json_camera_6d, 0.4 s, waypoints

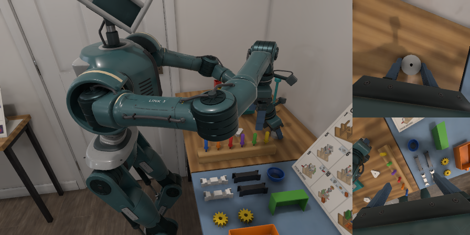R 260 -5 743, 7 84 53, -11 54 -84, 110. L 456 69 1034, 52 67 54, 20 51 -83, 49. Base. Camera 660, -7 -84 -53
{"right": {"position": [0.260, -0.005, 0.743], "rotation": [0.991, -0.003, -0.132, -0.109, 0.537, -0.837], "gripper": 0.110}, "left": {"position": [0.456, 0.069, 1.034], "rotation": [0.832, -0.539, -0.131, 0.201, 0.514, -0.834], "gripper": 0.049}, "base": [0.000, 0.000, 0.000]}

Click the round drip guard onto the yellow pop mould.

{"right": {"position": [0.260, -0.005, 0.743], "rotation": [0.991, -0.004, -0.132, -0.109, 0.537, -0.837], "gripper": 0.110}, "left": {"position": [0.450, 0.046, 1.027], "rotation": [0.838, -0.530, -0.128, 0.200, 0.517, -0.832], "gripper": 0.039}, "base": [0.000, 0.001, 0.000]}
